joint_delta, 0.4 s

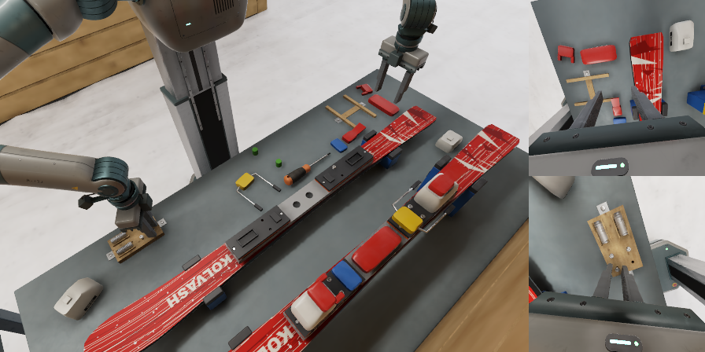R joints 54 78 -102 128 51 -61 3, 322 -412 36, 0 0 -100, -86 50 0, 21. L joints 89 74 -115 120 76 -68 -42, 448 433 146, 0 0 -100, 100 0 0, 68. Torso joints 892. Base. Camera 833 -361 801, -48 33 -81, 62 78 -4

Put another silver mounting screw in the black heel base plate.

R498502500499501507497479 B500500500
